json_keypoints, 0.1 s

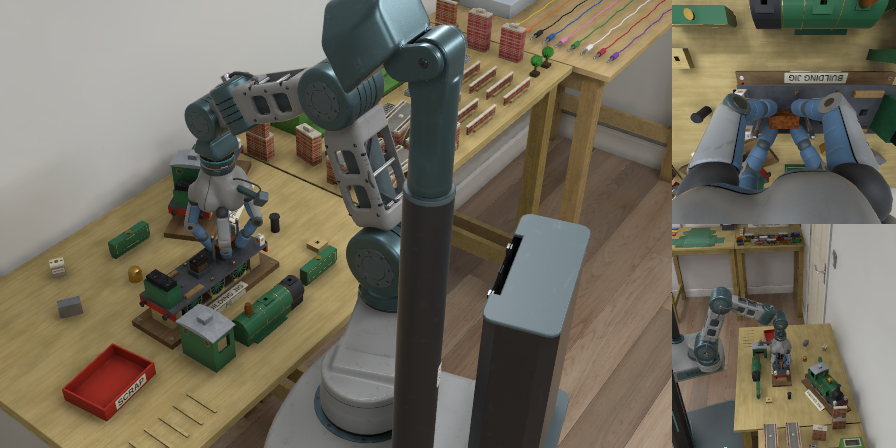R 426 -250 92, 0 0 -100, 87 49 0, 32, tips 0 -26 158, 26 0 158, 0 26 158, -26 0 158. Base. Camera -258 888 1121, 30 -74 -60, -93 -37 -1
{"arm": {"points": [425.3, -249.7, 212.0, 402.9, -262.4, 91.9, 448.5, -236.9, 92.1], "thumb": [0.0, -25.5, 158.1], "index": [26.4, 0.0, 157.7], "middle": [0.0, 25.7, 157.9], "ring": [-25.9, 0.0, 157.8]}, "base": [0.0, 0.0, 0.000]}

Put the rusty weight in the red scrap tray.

{"arm": {"points": [425.4, -249.6, 212.0, 410.1, -258.4, 92.0, 441.4, -240.9, 92.1], "thumb": [0.0, -22.5, 157.1], "index": [23.4, 0.0, 156.7], "middle": [0.0, 22.7, 156.9], "ring": [-22.9, 0.0, 156.8]}, "base": [-0.1, 0.0, 0.000]}
